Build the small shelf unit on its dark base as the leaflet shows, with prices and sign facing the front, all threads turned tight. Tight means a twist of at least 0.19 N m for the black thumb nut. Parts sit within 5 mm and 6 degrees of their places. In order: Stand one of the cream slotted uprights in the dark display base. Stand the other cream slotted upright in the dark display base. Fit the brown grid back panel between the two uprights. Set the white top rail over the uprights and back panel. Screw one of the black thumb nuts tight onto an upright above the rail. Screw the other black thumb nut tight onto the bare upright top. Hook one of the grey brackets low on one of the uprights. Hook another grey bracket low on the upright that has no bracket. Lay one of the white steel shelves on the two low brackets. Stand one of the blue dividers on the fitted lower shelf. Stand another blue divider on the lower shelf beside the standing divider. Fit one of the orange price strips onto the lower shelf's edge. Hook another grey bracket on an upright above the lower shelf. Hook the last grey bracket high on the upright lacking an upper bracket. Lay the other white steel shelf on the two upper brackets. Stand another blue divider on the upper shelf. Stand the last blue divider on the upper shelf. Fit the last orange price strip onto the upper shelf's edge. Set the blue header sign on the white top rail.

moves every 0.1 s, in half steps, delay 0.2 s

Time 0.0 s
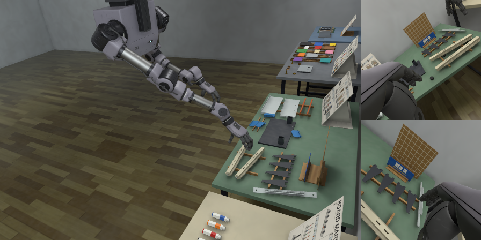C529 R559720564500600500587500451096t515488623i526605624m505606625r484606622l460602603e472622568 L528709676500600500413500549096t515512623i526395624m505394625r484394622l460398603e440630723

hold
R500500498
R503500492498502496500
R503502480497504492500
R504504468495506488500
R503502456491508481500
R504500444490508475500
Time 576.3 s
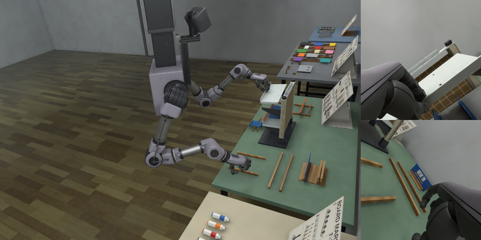C529 R559752543527596489596475513030t516516608i524577610m505543574r489540566l473538559e443720550 L624700680538589476423545545000t515461623i521449626m505449625r488457556l472460551e522714700

hold
hold
L500498500500500500500
hold
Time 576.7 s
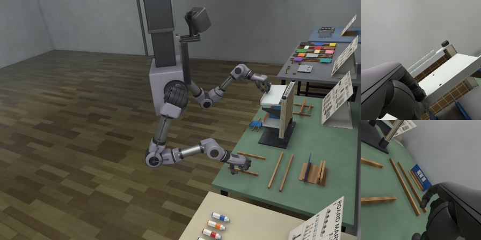C529 R559752544527596489596475513030t516516608i524577610m505543574r489540566l473538559e443720550 L623700678537590477422543546000t515461623i521449626m505449625r488457556l472460551e523714694

L504502500
L506504498502502500500
L508508497502502502500
L508508495502502502500
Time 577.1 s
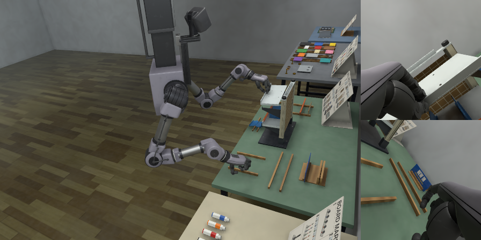C529 R559752543527596489596475513030t516516608i524577610m505543574r489540566l473538559e443720550 L624701678536590477422543546000t515461623i521449626m505449625r488457556l472460551e523714694

L509512493502504502500
L509510493502504502500
L508508497502502502500
L506504498
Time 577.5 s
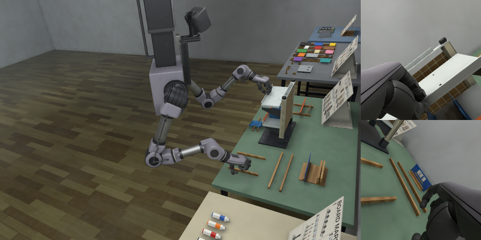C529 R559752543527596489596475513030t516516608i524577610m505543574r489540566l473538559e443720550 L625703677534592478422540548000t515461623i521449626m505449625r488457556l472460551e525714692

L504502498
hold
hold
hold
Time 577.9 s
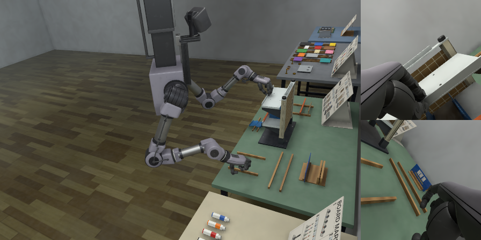C529 R559752543527596489596475513030t516516608i524577610m505543574r489540566l473538559e443720550 L626704676533592479422539549000t515461623i521449626m505449625r488457556l472460551e526713691

L502500500
L504502498
L506502496502500500500
L506504496
L504506496500500498500
